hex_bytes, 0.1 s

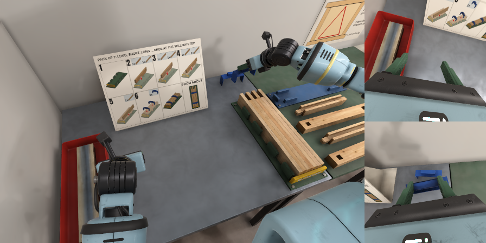R 288 547 770, -34 71 62, 87 -1 49, 59. L -169 556 310, -21 75 63, 95 0 32, 85. Base. Camera 699, 1 77 64, 100 -1 0

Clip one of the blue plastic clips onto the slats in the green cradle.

7697DB7677CE8008328E180080080080080080039C800800800
